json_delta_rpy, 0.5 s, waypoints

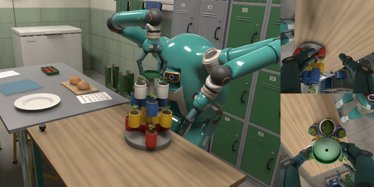R 362 110 345, -1 0 -100, -91 41 0, 71, tips 0 -47 146, 12 39 147, -12 43 147. L 379 365 201, 18 -40 -90, 91 42 0, 61, tips 0 40 146, 12 -39 147, -12 -39 147. Base. Camera 1118 1011 675, -57 -74 -35, -80 60 3

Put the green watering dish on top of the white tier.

{"right": {"position": {"x": -0.6, "y": -2.9, "z": -6.0}, "rotation": {"roll": 1.1, "pitch": 0.2, "yaw": 0.0}, "grip": 0.45, "thumb": {"thumb_x": 0.0, "thumb_y": 15.0, "thumb_z": -1.0}, "index": {"index_x": 0.0, "index_y": -14.3, "index_z": -1.9}, "middle": {"middle_x": 0.0, "middle_y": -10.3, "middle_z": -0.9}}, "left": {"position": {"x": 0.2, "y": 0.1, "z": 0.0}, "rotation": {"roll": 0.1, "pitch": -0.4, "yaw": -0.5}, "thumb": {"thumb_x": 0.0, "thumb_y": 0.6, "thumb_z": 0.0}, "index": {"index_x": 0.0, "index_y": -0.2, "index_z": 0.0}, "middle": {"middle_x": 0.0, "middle_y": -0.8, "middle_z": 0.0}}, "base": {"forward": 0.1, "left": -0.2, "turn_left": 0.0}}
